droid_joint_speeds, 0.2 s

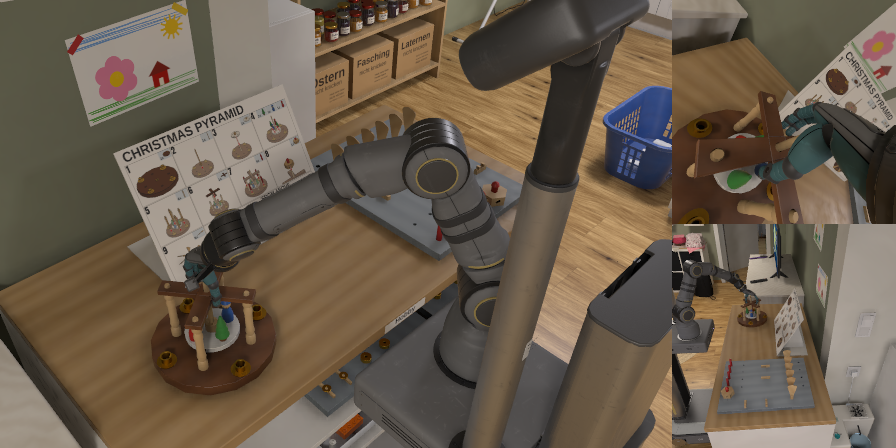R joints -42 19 4 104 -46 42 82, 445 283 145, 0 0 -100, 100 -9 0, 59, tips 12 4 104, 19 75 105, 5 74 105. Torso joints 585. Base. Camera -307 704 971, 56 -54 -63, -69 -72 1

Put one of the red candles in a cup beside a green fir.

[0.00, 0.00, 0.00, 0.00, 0.00, 0.00, 0.00, 0.20, 0.000, 0.010, 0.000, 0.000, -0.012, 0.001, 0.003, -0.009, 0.000, 0.000, 0.000, 0.000, 0.00]
